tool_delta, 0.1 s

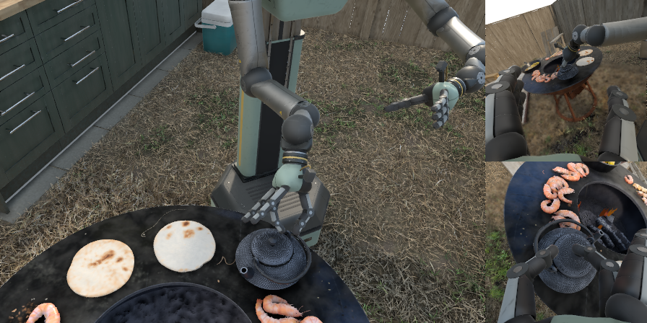R 134 720 595, -9 64 -76, -93 -33 -17, 20, tips 0 -21 144, 23 99 132, 0 17 146, -23 100 132. L 470 576 876, -83 13 -54, -46 39 80, 126, tips 0 76 145, 23 -74 147, 0 -74 147, -23 -74 147. Camera 850, 2 66 75, 100 -4 0

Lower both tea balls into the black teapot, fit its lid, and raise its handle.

R502480499487496490501t500500501i500503497m500502501r500502497 L500500500500500500500
